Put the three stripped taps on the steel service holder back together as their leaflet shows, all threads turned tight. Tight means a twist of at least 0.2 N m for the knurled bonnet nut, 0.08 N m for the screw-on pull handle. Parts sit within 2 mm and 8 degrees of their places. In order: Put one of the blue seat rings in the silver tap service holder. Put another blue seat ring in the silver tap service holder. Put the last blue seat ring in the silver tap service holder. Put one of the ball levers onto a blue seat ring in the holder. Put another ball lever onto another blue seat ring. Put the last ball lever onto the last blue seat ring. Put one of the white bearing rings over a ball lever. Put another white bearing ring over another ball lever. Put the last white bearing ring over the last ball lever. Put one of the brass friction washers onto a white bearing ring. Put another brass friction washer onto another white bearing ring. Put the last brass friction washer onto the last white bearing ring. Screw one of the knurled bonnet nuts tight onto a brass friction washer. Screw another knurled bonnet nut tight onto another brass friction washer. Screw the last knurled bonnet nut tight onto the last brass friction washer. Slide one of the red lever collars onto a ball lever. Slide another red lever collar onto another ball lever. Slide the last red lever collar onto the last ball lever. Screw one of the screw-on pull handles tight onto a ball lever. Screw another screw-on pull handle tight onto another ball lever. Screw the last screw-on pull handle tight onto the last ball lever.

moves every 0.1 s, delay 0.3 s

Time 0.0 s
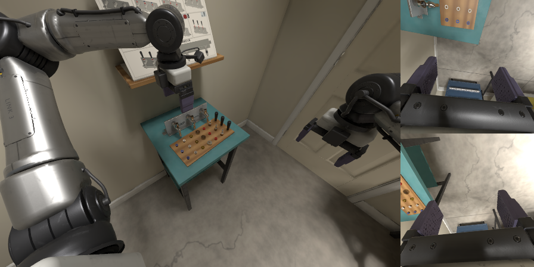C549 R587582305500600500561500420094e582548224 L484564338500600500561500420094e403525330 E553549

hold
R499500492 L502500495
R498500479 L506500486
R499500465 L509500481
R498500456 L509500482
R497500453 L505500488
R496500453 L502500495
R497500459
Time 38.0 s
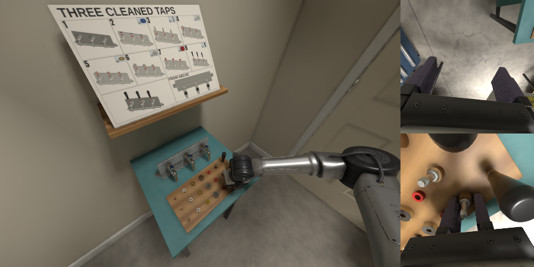C544 R537652322499599514600500509026e614581299 L400565247500600500595500532094e376522169 E481544

R499488502499496499500
R500492503498492499500
R499496502497487499500
R500498502496485499500
R499498503496483498500
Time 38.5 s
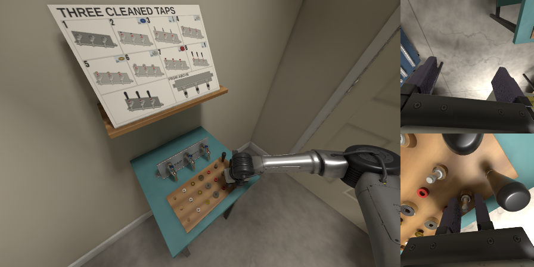C544 R537649322499599512599499515026e614580299 L400565247500600500595500532094e376522169 E481544

R500498504496482498500
R499498503496482498500
R500499503496483498500
R500499503496485499500
R500499502497489499500
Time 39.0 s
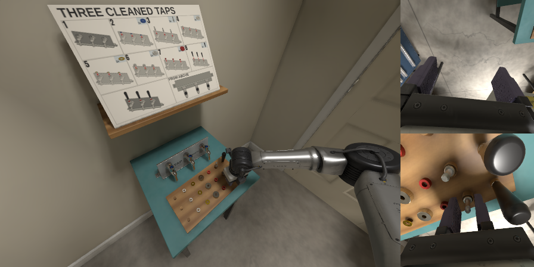C544 R536648324499600505590499544026e612579300 L400565247500600500595500532094e376522169 E481544

R500499501498492499500
R500500501499495499500
R500500501
hold
R500500500500500500500
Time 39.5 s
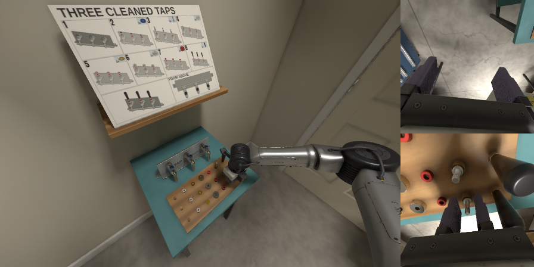C544 R536647325500600500580500560026e611578301 L400565247500600500595500532094e376522169 E481544

hold
hold
R500500500500500500474
hold
hold
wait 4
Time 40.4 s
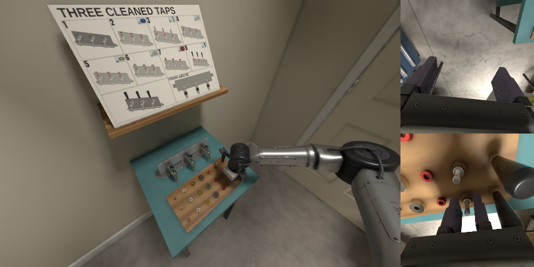C544 R536647325500600500580500560014e611578301 L400565247500600500595500532094e376522169 E481544

hold
R500494500
R500485500e501489500
R498476502
R496471506
R488471514500500501500
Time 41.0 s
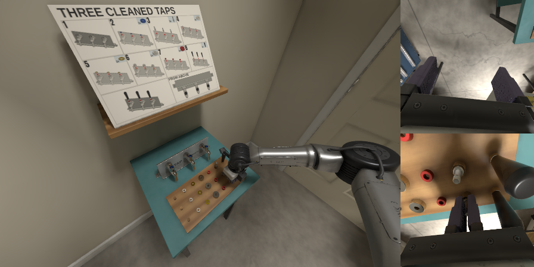C544 R536646325500600500580500560007e611576301 L400565247500600500595500532094e376522169 E481544

R479474525501500501500
R471476533502500501500
R467475538502500501500
R466477540502500502500
R466481542502500502500
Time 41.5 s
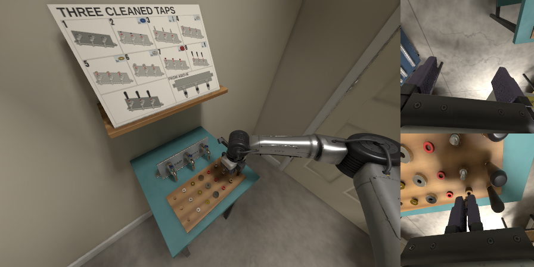C544 R529633328499600501579500561007e603571300 L400565241500600500594500533094e376522163 E481544

R468487540
R471494536502500501500e460498510
R478499528502500501500e469497506
R486500519502500501500e479500504
R493500511
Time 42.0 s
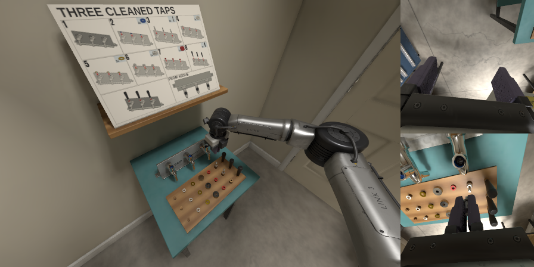C544 R512623348497600503579501561007e583569307 L400565241500600500594500533094e376522163 E481544

R496500506
R498501503
hold
hold
hold
